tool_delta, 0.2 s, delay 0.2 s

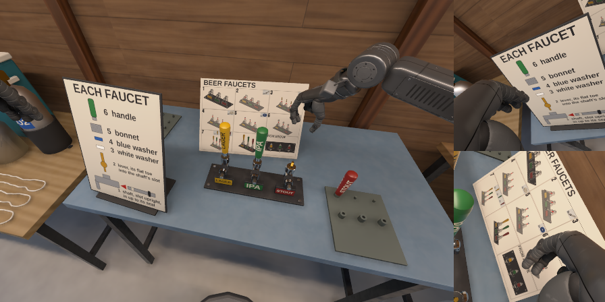R 232 362 469, 5 100 -4, -56 6 83, 44, tips 15 17 124, 24 76 125, 6 77 125, -10 40 66, -22 39 59. L -323 195 220, 0 100 0, 16 0 -99, 96, tips 15 12 123, 21 -106 124, 4 -106 125, -13 -107 122, -28 -104 102. Base. Head -9 45. Camera 618, 0 71 70, 100 0 0

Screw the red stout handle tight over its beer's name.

R453431538497500464501t500500500i500499500m500500500r500500500l500500500 L500500500 B500500500
